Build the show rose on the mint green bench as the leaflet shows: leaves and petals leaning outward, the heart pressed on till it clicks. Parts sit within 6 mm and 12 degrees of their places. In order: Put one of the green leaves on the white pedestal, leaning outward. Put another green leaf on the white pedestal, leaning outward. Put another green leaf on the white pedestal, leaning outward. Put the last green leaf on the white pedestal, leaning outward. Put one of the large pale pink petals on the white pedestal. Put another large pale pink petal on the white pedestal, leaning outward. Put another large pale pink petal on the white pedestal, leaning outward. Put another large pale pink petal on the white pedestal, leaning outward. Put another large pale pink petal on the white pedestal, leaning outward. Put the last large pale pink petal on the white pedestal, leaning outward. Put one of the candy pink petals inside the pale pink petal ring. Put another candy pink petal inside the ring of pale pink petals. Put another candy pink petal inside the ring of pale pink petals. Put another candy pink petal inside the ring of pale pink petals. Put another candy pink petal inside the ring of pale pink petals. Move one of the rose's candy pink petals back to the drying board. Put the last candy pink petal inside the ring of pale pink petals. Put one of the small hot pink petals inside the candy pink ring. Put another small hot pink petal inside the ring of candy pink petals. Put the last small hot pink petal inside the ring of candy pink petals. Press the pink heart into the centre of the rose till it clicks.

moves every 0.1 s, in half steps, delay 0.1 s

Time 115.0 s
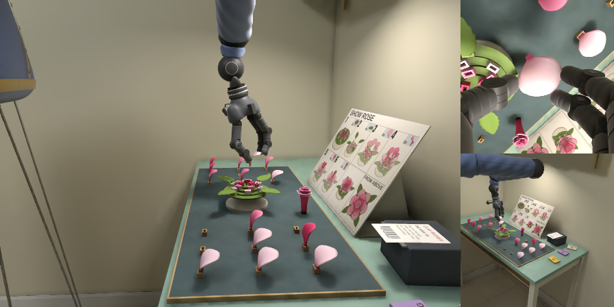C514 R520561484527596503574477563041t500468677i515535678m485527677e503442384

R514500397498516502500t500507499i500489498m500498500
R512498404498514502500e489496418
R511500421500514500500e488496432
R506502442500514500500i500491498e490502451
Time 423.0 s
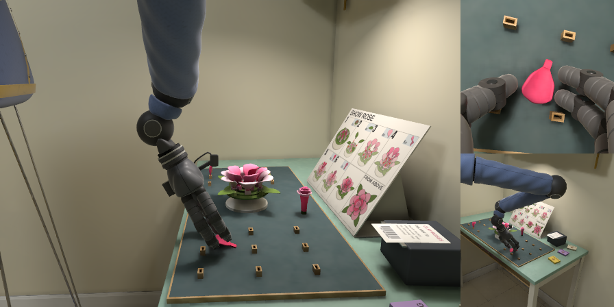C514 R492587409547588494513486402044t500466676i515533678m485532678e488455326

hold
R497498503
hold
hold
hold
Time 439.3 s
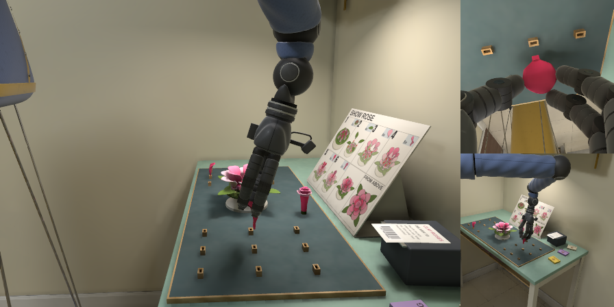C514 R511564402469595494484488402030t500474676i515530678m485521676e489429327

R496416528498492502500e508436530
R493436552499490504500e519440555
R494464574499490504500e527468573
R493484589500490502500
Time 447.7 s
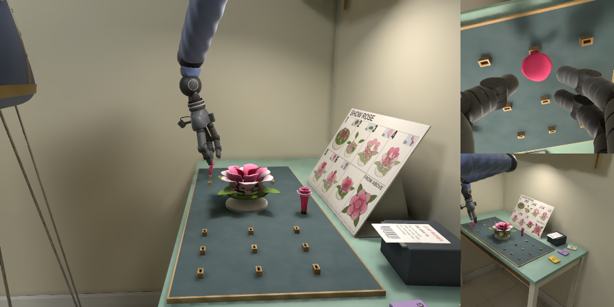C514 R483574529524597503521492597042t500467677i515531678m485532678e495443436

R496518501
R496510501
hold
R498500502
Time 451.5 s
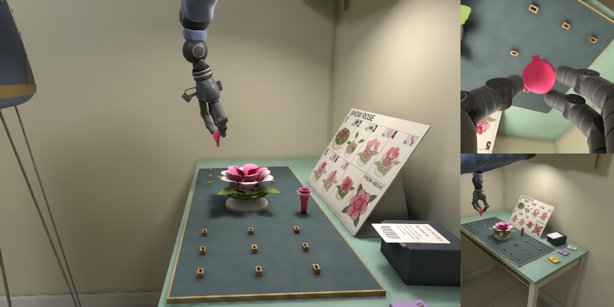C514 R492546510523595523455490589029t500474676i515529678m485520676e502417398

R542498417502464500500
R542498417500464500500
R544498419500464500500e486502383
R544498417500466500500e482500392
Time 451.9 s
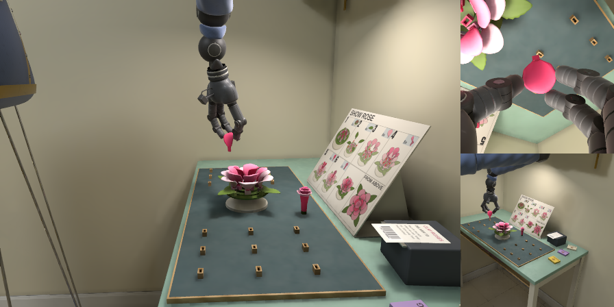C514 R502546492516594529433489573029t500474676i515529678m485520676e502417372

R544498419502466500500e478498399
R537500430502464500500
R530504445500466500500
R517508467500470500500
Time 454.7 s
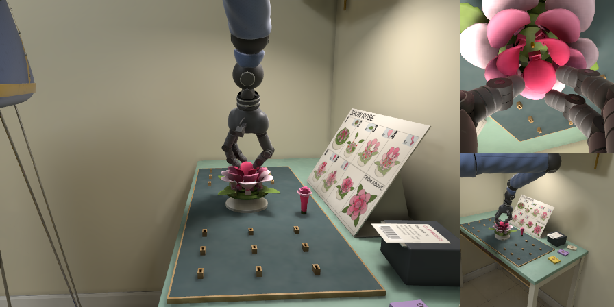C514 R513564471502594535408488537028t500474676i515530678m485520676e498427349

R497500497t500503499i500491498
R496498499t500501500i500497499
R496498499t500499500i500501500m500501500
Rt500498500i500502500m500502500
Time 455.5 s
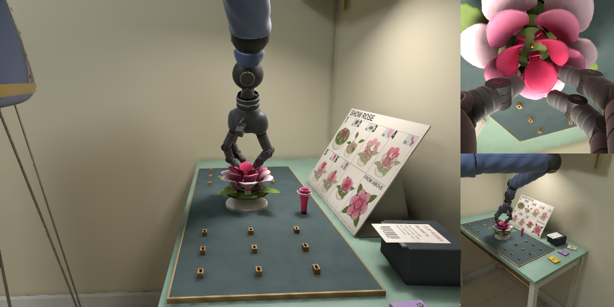C514 R513564471501594535408488537032t500473676i515533679m485523676e498427349

R500478498500498500500i500498500e498486500
R505466497498496500500i500497500
R528458485492484500500m500503501
R553462470485468501500t500499500m500505501
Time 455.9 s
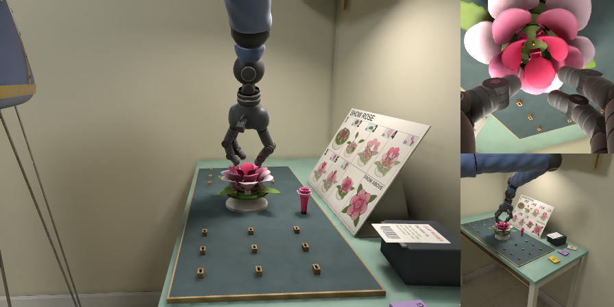C514 R514560470501594534408488536036t500470676i515532679m485524676e498423349

R581474456480452500500
R597488447476440497500m500504501e512474560
R604496442475436493500e514502558
R600500442475438491500e514508560
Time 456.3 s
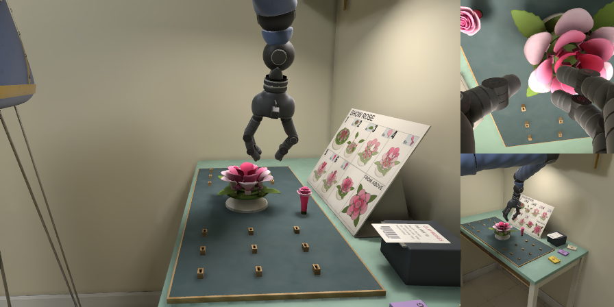C514 R529555460493598521401492506038t500469677i515530678m485528677e499415356

R587520449478444489500e514526558
R568542461482456490500e513540552
R535554479489476494500
R512550492495490495500e506544518
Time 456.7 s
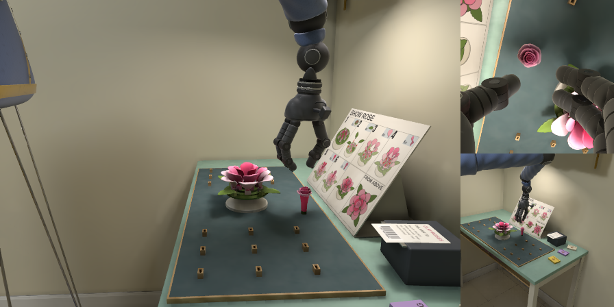C514 R548560449494600504406495467039t500469677i515530678m485529678e501419366

R498534500e503546503
R496518499e503538497
Re502522502
hold
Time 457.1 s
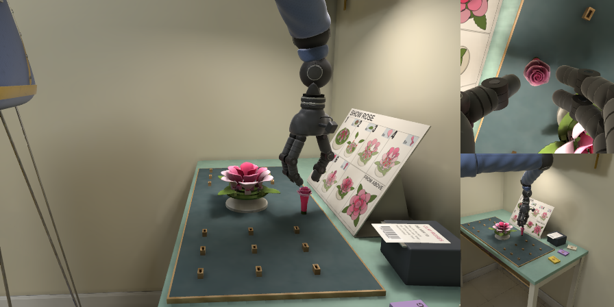C514 R550568448495600502407496463039t500469677i515530678m485529678e502427367

hold
hold
R498506502t500497500i500502500m500503500
R500514502
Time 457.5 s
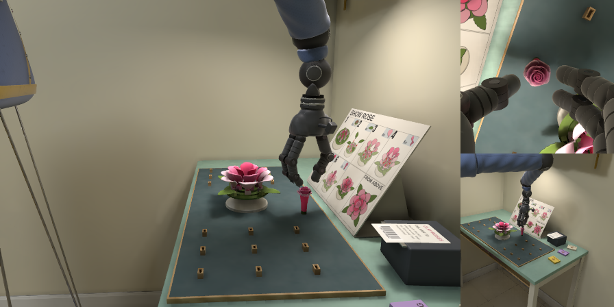C514 R550568448496600502407497463039t500469677i515530678m485529678e502427367

R500524502t500498500
R500528502
R500526502
R500518502
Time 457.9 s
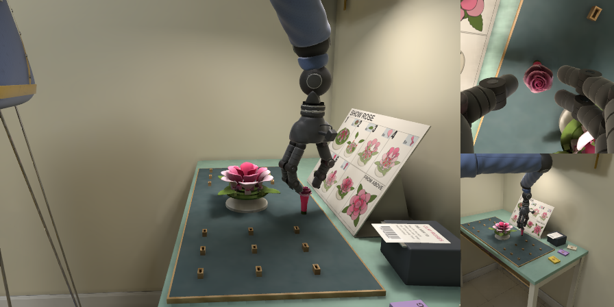C514 R551574448495600502407496463043t500466677i515532679m485532678e502431369

R498510502
R496504501
hold
hold
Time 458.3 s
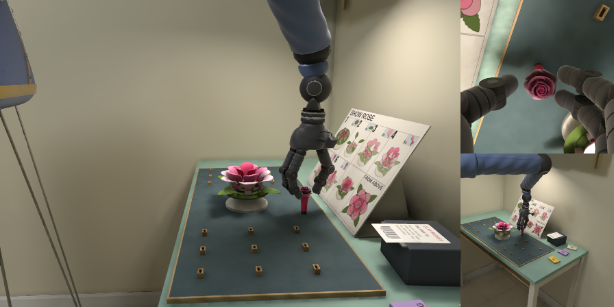C514 R551577448496600502407497463044t500466677i515532679m485532678e502433370

hold
Rt500505500i500494499m500495500
hold
Rt500505500i500494500m500495500
Rt500505500i500495500m500495500
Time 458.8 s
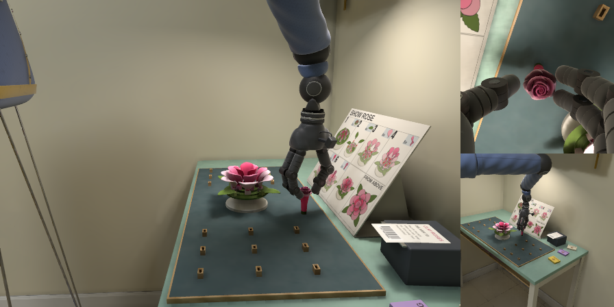C514 R551577448496600502407497463037t500470677i515528678m485529678e503433370

Rt500501500i500501500m500495500
Ri500499500m500499500
Rt500511496i500492497m500493497
Rt500521492i500484495m500486495
hold
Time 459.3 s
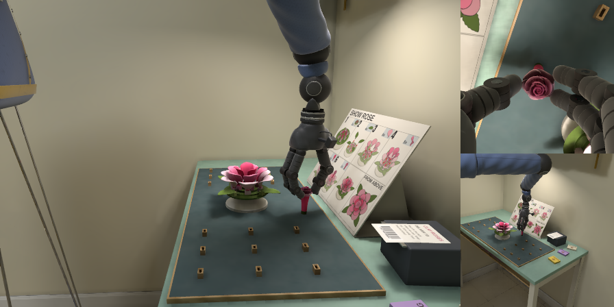C514 R551577448496600502407497463033t500472677i515526678m485526678e503433370

hold
Rm500486496
Rt500519493i500485495m500485495
hold
Rt500520493i500484495
Rm500484495
R498490502t500521492i500483495
R498480502t500522492m500483495
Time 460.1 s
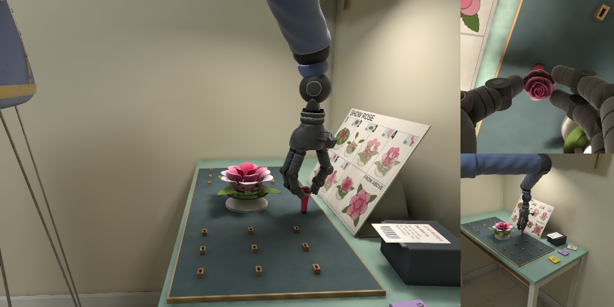C514 R551577448496600502407497463030t500473676i515525677m485526677e503433370

R498466500
R498456500t500523491i500482494m500482494
R498442502
R495424503
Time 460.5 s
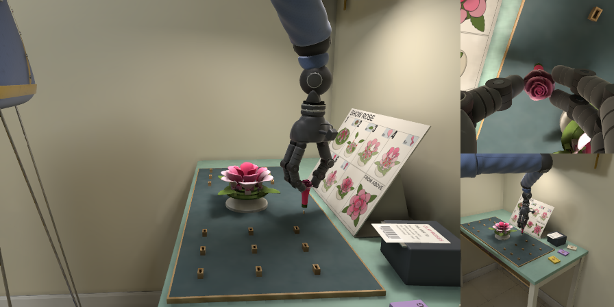C514 R551571448496600502407497463030t500474676i515525678m485526678e502429368

R496412501500500500500t500525490i500480493m500480493e495450493
R498410502
R486416507
R464430517
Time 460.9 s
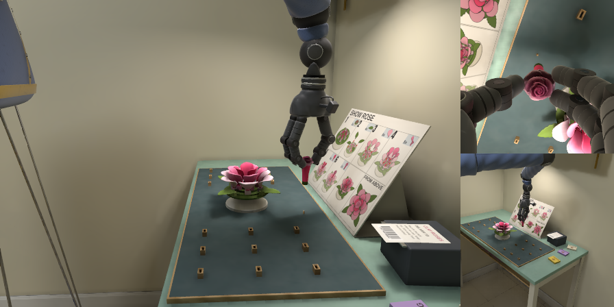C514 R551554448497600502407498463029t500474676i515525678m485526678e501418364

R443450527500500500500
R425478533
R418492540e501498504
R418498540e502500509
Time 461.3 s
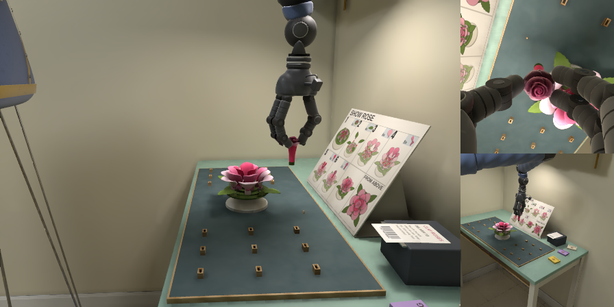C514 R540543453497600503407498463029t500474676i515525678m485526678e500413361

R414498539e502502509
R414500537e503506513
R421498536502500500500e503508513
R436502531e504510511
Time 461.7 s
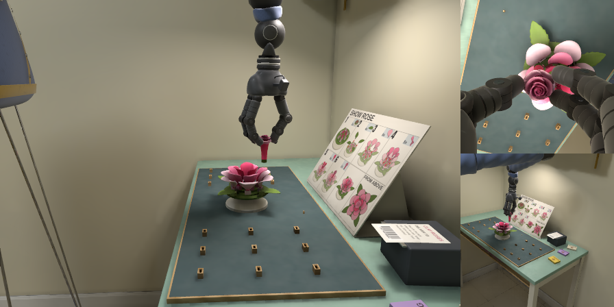C514 R522544461497600503407498463029t500474676i515525678m485526678e500412364

R455506521
R477508511
R491506504
hold
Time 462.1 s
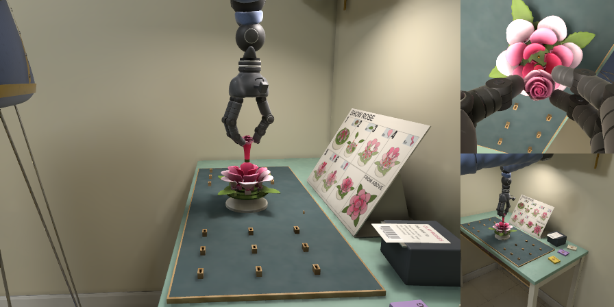C514 R513545466497600503407499463029t500474676i515525678m485526678e500413366

hold
hold
R496508501
R496522499
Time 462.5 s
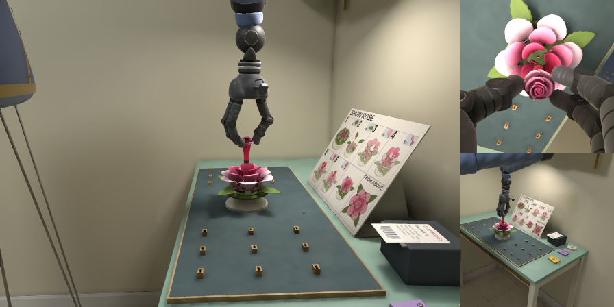C514 R513546466497600504407498463029t500474676i515525678m485526678e501414366

R496536499
R498542502
R498542502
R498536502
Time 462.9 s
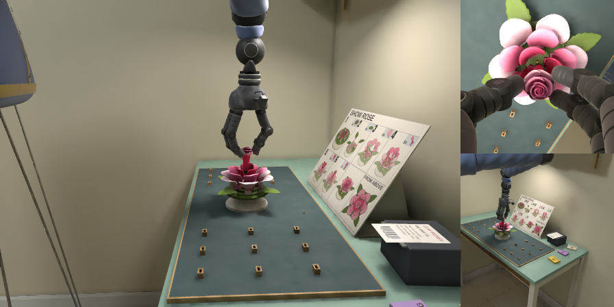C514 R512554466496600503407498463029t500474676i515525678m485526678e501419367

R498522502500498498500
R496514501
R496510501
R498510502e501506504
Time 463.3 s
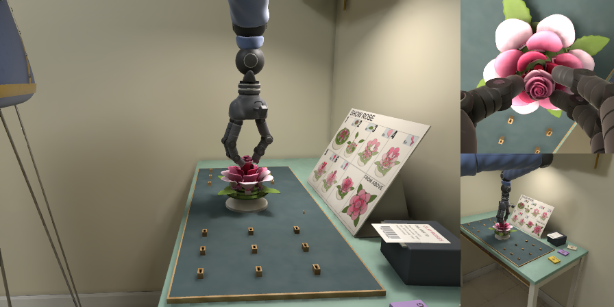C514 R512560465497600503407499462029t500474676i515525678m485526678e502423368

R498510502
R498510502
R498512500
R498512500
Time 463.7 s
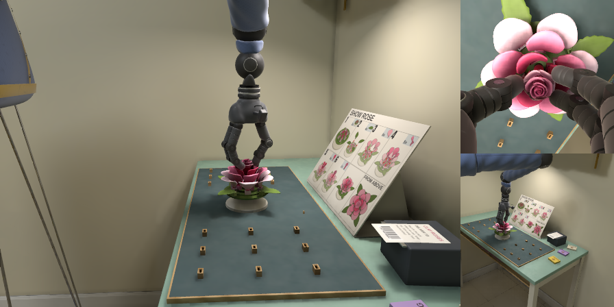C514 R512562466497600504407499462029t500474676i515525677m485526677e502424369

R498514500
R498516500
R496516499
hold
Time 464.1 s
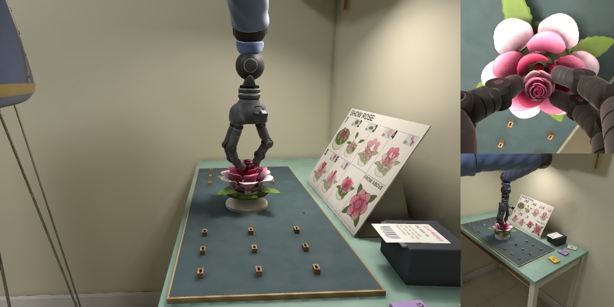C514 R513562466497600504407499462029t500474676i515524677m485525677e502424369

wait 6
R496512499
R496508499
R496504499
R496498499
R496496499
R496494499
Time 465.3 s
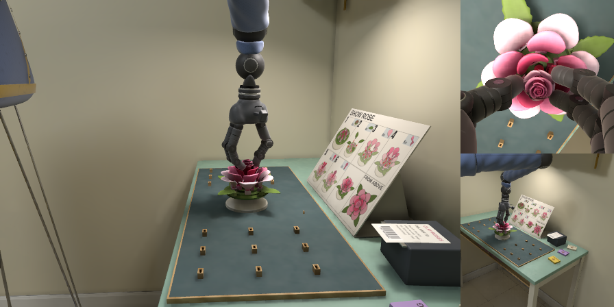C514 R512562466497600504407499462029t500474676i515524677m485525677e502424369

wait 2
R496496499t500513495i500490497m500490497
Rt500501500i500499500m500499500
Rt500499500i500501500m500501500
R498494502t500498500i500503500m500503500
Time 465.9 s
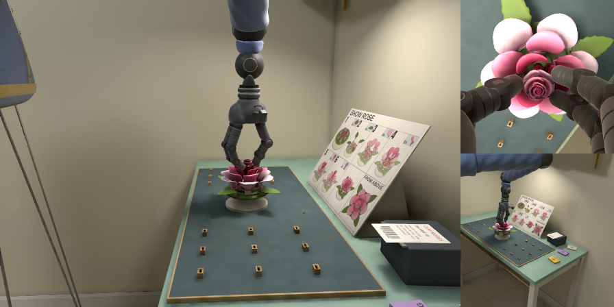C514 R512562466497600504407499462031t500472676i515525677m485526678e502424369

R498486502t500497500i500504500m500504500
R498474502t500493500i500510500m500509500
R498456502t500484500i500518500m500517500
R498438502t500485500e495466493
